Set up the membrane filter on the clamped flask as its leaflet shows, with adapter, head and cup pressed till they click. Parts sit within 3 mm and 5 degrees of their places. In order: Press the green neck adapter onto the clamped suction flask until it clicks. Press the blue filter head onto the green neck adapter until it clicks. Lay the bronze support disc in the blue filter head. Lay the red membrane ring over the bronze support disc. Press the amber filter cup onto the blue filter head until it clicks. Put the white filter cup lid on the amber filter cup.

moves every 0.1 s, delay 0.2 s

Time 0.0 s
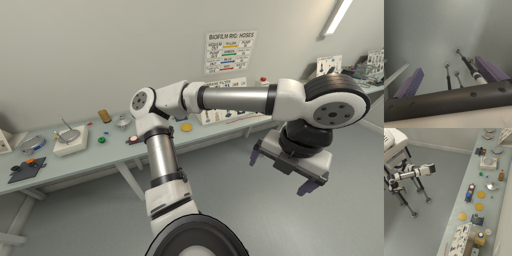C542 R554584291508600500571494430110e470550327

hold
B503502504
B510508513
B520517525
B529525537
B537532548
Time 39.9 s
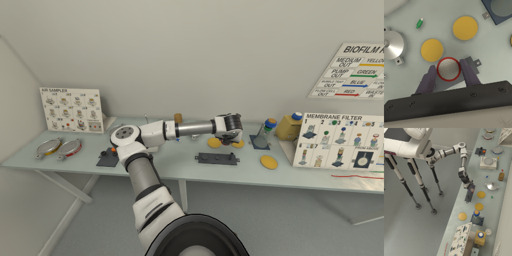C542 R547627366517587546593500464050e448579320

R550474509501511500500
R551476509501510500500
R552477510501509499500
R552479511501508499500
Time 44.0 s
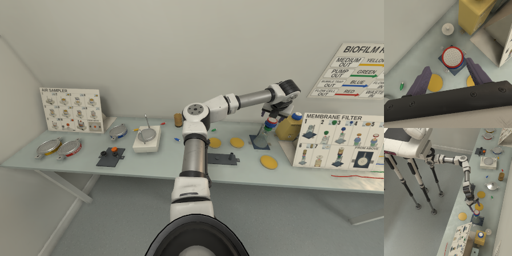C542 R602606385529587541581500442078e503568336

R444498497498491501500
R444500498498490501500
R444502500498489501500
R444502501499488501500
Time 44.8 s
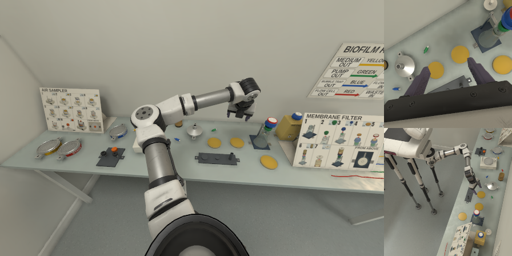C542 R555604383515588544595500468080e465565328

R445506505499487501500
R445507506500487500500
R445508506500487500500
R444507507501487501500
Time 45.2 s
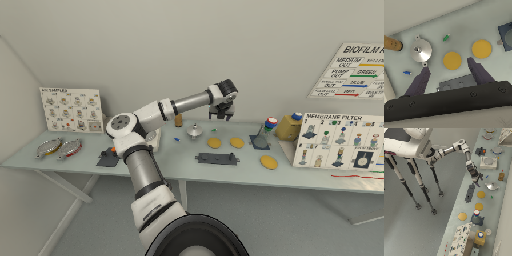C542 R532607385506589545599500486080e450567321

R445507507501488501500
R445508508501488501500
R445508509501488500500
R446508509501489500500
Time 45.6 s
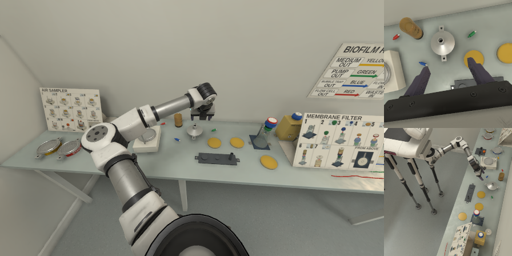C542 R508610388498588547600500504080e438569311

R446508509502490501500
R446508510502490501500
R446508511502491500500
R447509511501492500500
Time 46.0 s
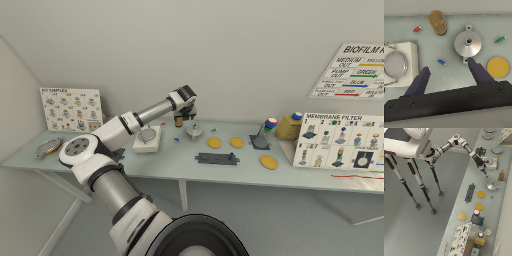C542 R485614392490587548598501520080e429572302

R447509511501492500500
R447508511502493501500
R451506510
R457505509500499500500
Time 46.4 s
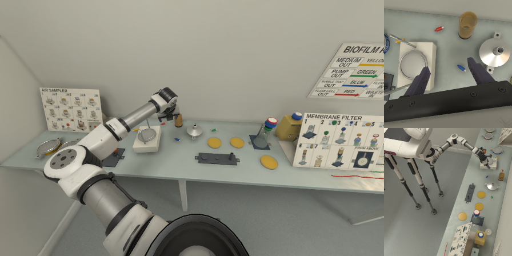C542 R462617397484586548595500532080e424574294

R468504506
R480502504
R490501501
R497500500
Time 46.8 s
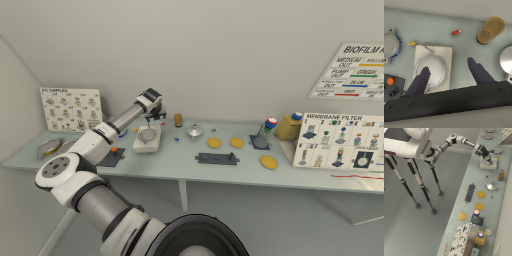C542 R445620400483586548594500534080e421577290

hold
hold
hold
hold
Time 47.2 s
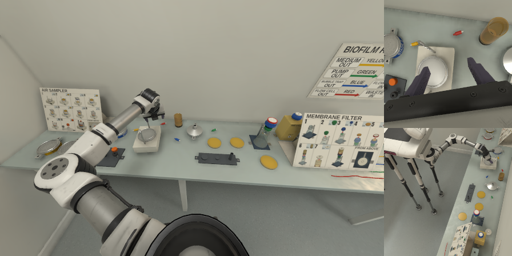C542 R444620400483586548594500534080e421577290

B502498500
B509491500
B518483500
B528474500
B535468500
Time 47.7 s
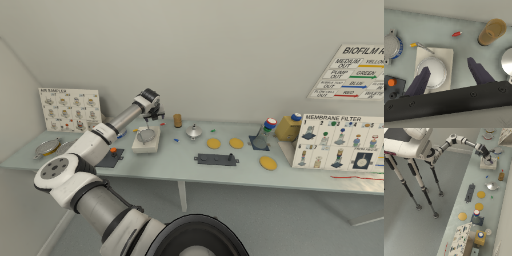C542 R444619401483586548594500534080e420577289

B539464500
B539463500
B538465500
B534469500
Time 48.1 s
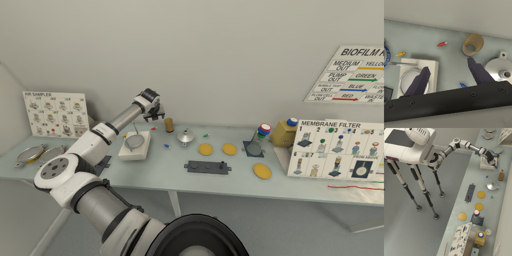C542 R444620400483586548594500534080e419577288

B527475500
B518483500
B508493500
hold
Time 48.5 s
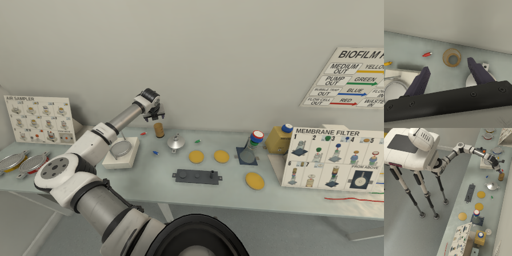C542 R444620400483586548594500534080e419577288

hold
hold
hold
hold
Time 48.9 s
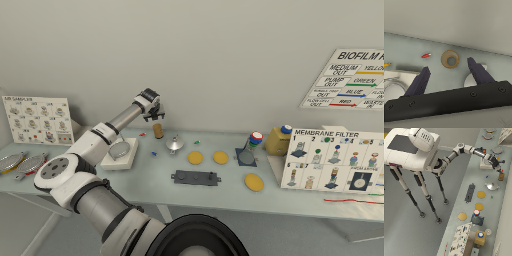C542 R444619400483586548594500534080e421577290

hold
R498506505
R496514512
R494525518
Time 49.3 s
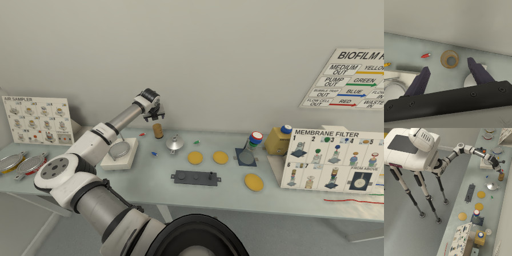C542 R444620401483586548594500534080e421577290

R493534520
R494541514
R497544507
R499541503
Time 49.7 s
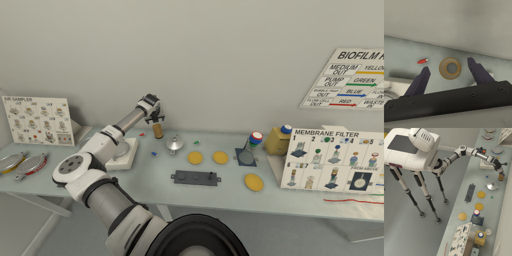C542 R441632408483586547594500534080e424582294

R500534501
R500525500
R500515499
R500508499
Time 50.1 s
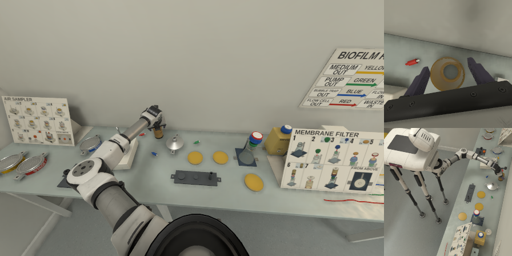C542 R441648409483586548594500534080e425590296

R500502500
hold
R500499500500500500460
R500500500500500500460
R500500500500500500460
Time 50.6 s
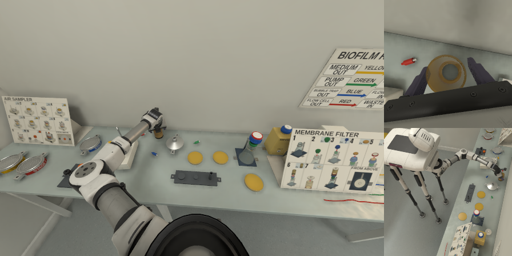C542 R441651409483586548594500534080e425593295

R500500500500500500460
R500500500500500500460
R500500500500500500490
R500500500500500500490
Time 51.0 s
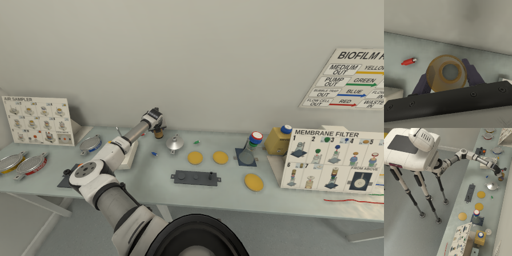C542 R441651409483586548594500534058e425593295

R500500500500500501490
hold
R500500500500500500500
hold
hold
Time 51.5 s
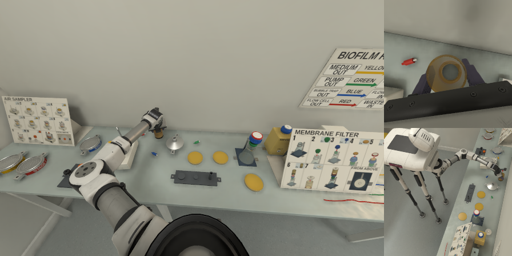C542 R441651409482586548594500534058e425593296

hold
R501488500500501500500
R505476500500502500500
R515464499499504500500
R527460498498506500500
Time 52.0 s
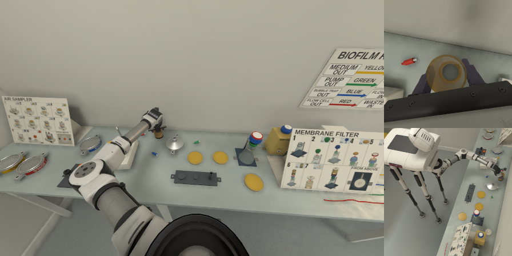C542 R441649409483586548594500534058e425592295

R537460497498508500500
R544465495499509500500
R547470492499509499500
R548474489498510499500
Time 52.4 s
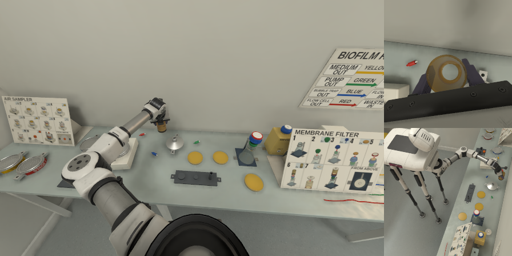C542 R451633408487587548597501526058e426583297

R549476487498511500500
R549478485499512500500
R550479483499512499500
R550481481499512499500
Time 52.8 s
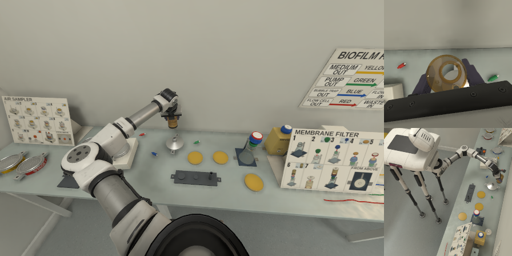C542 R472621404494588547599501511058e428577300

R549482480499513499500
R549482478499513500500
R549483476499513500500
R548485475500513499500
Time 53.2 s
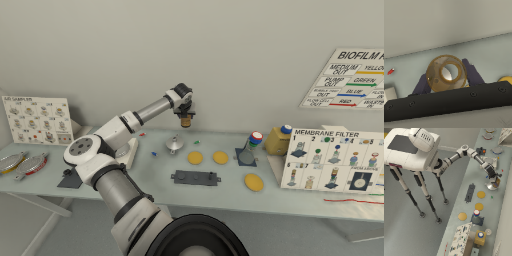C542 R493613395503588547600500493058e430573303

R547485473501512499500
R546486471500512499500
R546487470500512499500
R546488469501512499500
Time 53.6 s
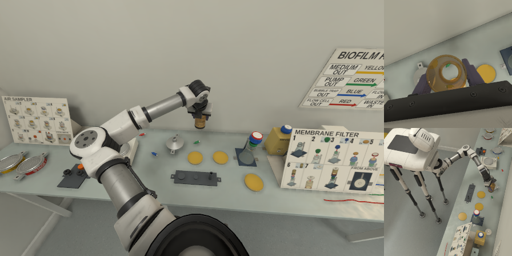C542 R513606384512588546597500474058e434569307

R546489469501511499500
R545490467501510499500
R544490467501510499500
R544491467501509499500
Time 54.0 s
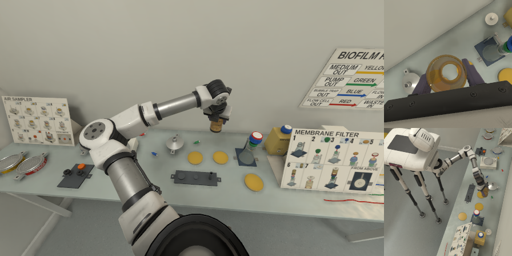C542 R533601371521588544591500458058e440565312

R545493467501508499500e526493518
R545494468501507499500e530493519
R543495473501504500500
R540497479501502500500
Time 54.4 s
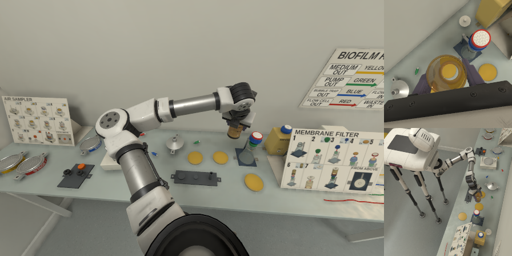C542 R552597357527587542584500446058e449562319

R532499488
R521499496
R510500499
R503500500
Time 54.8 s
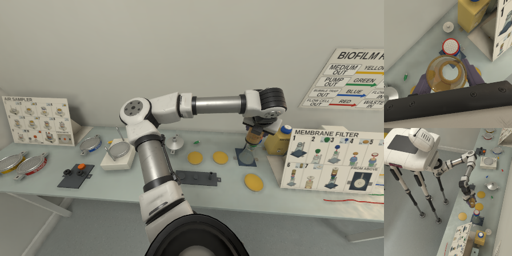C542 R568596348529586542582500443058e463557326

hold
hold
R506500510
R513500520
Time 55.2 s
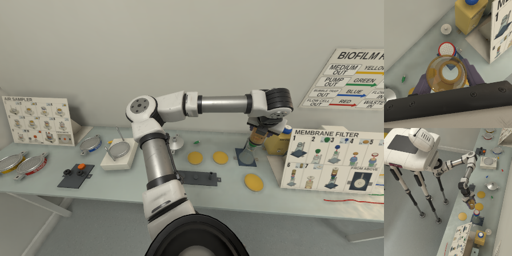C542 R571596348529586542582500443058e465557327

R517502527
R517503528
R513504521
R508505512
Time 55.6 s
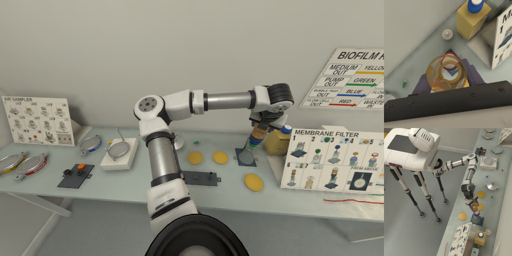C542 R577597356529586541582500443058e470557329

R504507505
R501508502
R500509500
R500508500
